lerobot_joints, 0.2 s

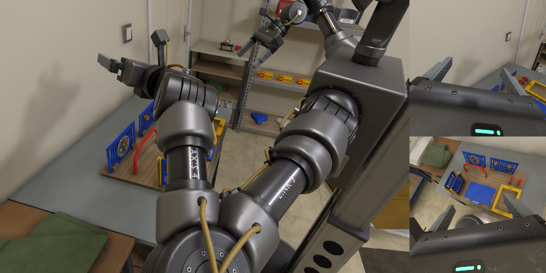R joints 126 36 -78 143 -63 4 -23, 399 -73 407, 40 55 -73, 81 -59 0, 110. L joints 16 83 12 142 -39 -31 -88, 511 375 448, 97 -24 -7, -25 -90 -36, 110. Torso joints 781. Base. Camera 63 735 653, 41 -70 -58, -82 -57 11
{"right_j1.pos": 125.6, "right_j2.pos": 36.1, "right_j3.pos": -78.5, "right_j4.pos": 143.2, "right_j5.pos": -63.2, "right_j6.pos": 4.0, "right_j7.pos": -22.7, "right_grip.pos": 100, "left_j1.pos": 16.0, "left_j2.pos": 82.8, "left_j3.pos": 11.8, "left_j4.pos": 141.7, "left_j5.pos": -39.2, "left_j6.pos": -31.2, "left_j7.pos": -88.5, "left_grip.pos": 100, "t1.pos": 781.2, "forward.pos": 0.0, "left.pos": 0.0, "turn_left.pos": 0.0}

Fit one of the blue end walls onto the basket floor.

{"right_j1.pos": 125.7, "right_j2.pos": 35.7, "right_j3.pos": -78.5, "right_j4.pos": 143.0, "right_j5.pos": -63.2, "right_j6.pos": 3.9, "right_j7.pos": -22.6, "right_grip.pos": 100, "left_j1.pos": 14.8, "left_j2.pos": 81.7, "left_j3.pos": 14.4, "left_j4.pos": 141.7, "left_j5.pos": -40.8, "left_j6.pos": -30.6, "left_j7.pos": -88.4, "left_grip.pos": 100, "t1.pos": 781.2, "forward.pos": -5.5, "left.pos": -0.2, "turn_left.pos": 3.9}
